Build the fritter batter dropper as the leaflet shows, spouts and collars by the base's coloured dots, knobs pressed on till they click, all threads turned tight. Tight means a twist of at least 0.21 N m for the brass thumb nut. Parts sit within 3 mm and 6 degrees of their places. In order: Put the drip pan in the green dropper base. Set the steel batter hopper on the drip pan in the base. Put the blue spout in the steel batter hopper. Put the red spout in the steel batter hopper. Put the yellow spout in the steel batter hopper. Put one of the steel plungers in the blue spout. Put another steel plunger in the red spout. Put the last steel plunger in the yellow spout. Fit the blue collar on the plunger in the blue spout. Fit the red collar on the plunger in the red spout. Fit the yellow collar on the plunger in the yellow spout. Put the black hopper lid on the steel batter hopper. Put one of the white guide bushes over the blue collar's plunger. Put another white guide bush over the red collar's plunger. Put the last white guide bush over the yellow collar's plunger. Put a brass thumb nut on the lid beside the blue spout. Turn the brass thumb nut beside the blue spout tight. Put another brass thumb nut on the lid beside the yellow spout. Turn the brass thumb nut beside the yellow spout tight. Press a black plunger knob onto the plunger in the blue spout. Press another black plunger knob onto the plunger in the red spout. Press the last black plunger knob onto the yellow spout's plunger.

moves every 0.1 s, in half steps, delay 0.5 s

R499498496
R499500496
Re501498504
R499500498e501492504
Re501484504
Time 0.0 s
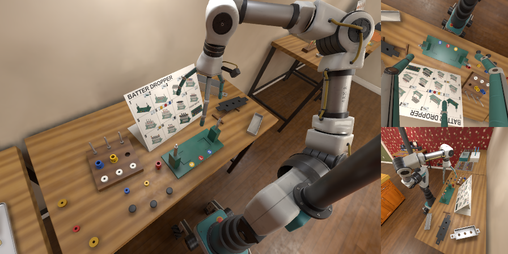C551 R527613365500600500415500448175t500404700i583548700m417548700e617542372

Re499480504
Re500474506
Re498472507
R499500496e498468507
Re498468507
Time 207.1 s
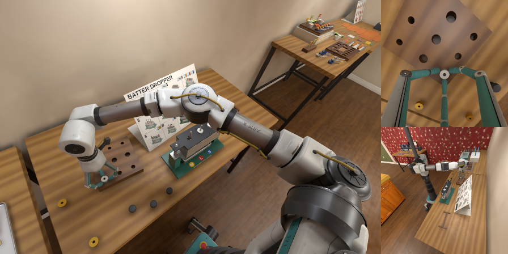C551 R438684315500600500563500423024t500480699i516509698m484509698e522590339

R590420534e575436573
R613416543e597438584
R622418547e608440581
R626418545e614442573
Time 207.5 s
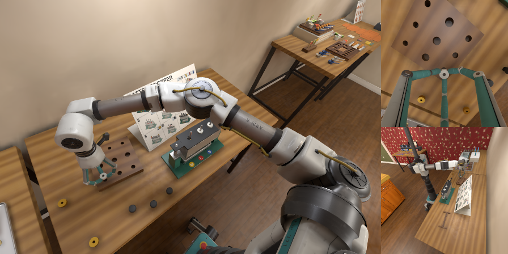C551 R439675316500600500563500423021t500482698i514508698m486508699e523586341

R626420545
R626422545
R628424547
R629426549
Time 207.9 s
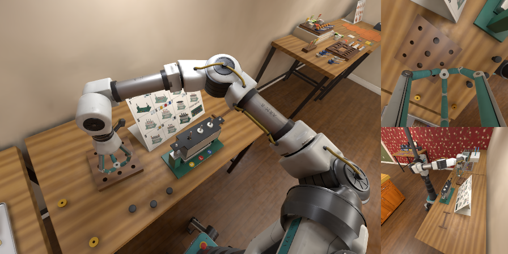C551 R456661323500600500563500423021t500482698i514508698m486508699e536573353

R629426549
R629428549
R626430547e638486520
R613440543
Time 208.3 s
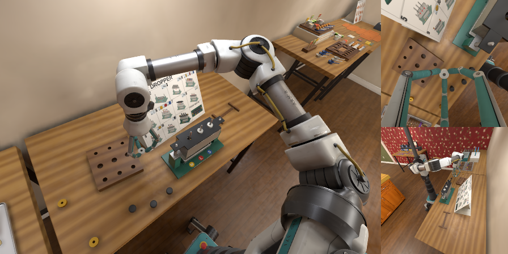C551 R479647332499600500563500423021t500482698i514508698m486508699e558563366

R594450533
R566466522
R541480514
R520490505
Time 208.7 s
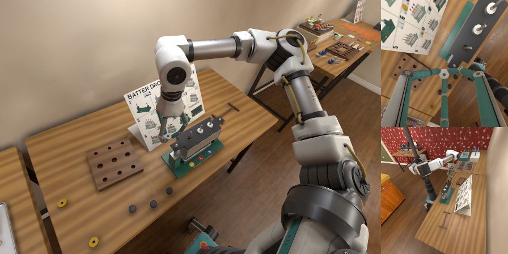C551 R503633342499600500563500423021t500482698i514508698m486508699e583559373

R509496502
R503496497
R501498498
hold
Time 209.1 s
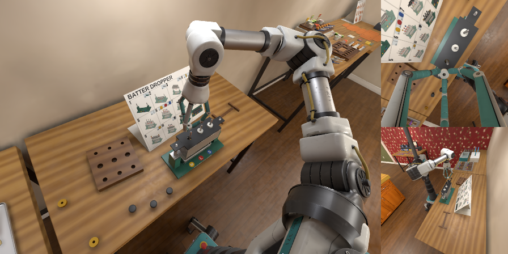C551 R519625348500600500563500423021t500482698i514508698m486508699e603558375

hold
hold
R504514499
R507530502501498502500
R507542504
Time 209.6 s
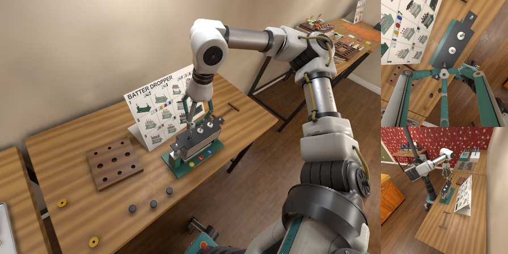C551 R521625349501600500563499423021t500482698i514508698m486508699e605558375

R505544503
R502536499
R499528496t500505499i492496497m508495497
hold
R501504496
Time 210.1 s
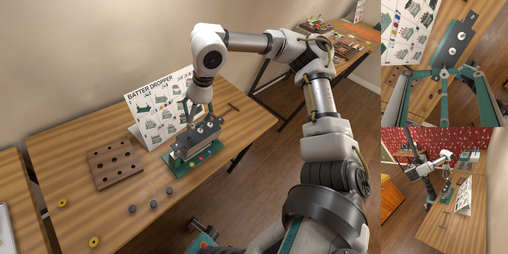C551 R522628350500600500564500423021t500482698i514508698m486508699e606560375

hold
hold
R499516498
R498534499e505510503
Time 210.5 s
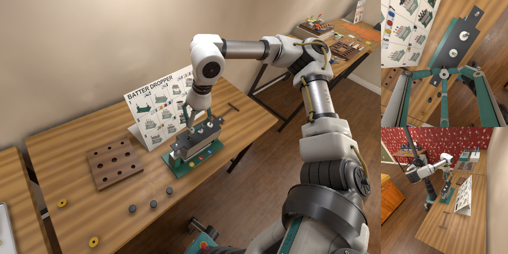C551 R522635350500600500564500423021t500482699i514508698m486508698e607563376

R498548499
R499546498
R499538496
R499528498
R499516496
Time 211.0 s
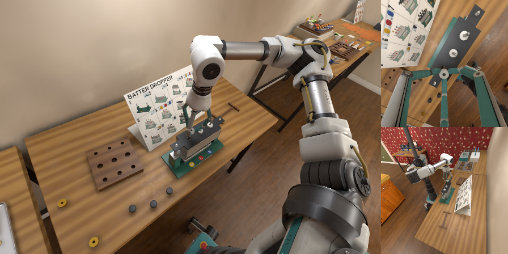C551 R522636350500600500564500423021t500482699i514508698m485508698e607564377

hold
hold
hold
Rt500504499i495497498m507497498
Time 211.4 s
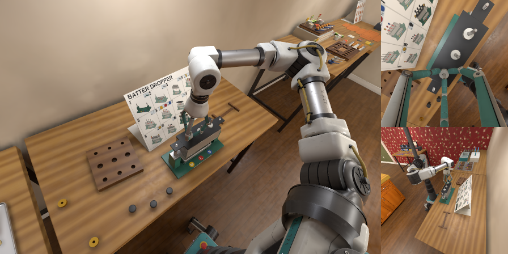C551 R522645351500600500564500423021t500482699i514508698m485508698e606566377

Rt500501499i498499499m502499499
Rt500499500i501500500m499500500
Rt500499500i501501500m499500500
Rt500498500i501501500m498501500
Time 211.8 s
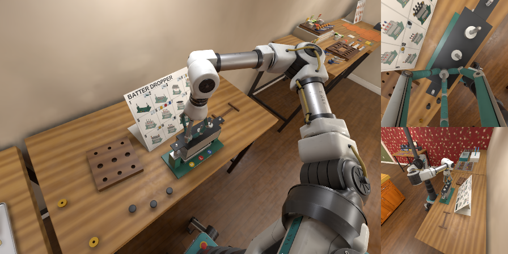C551 R522647350500600500564500423021t500482699i514508698m485508698e606567378

Rt500497500i502501500m498501500
Rt500494500i505503500m495503500
Rt500494501i506504501m494504501
Ri506503501
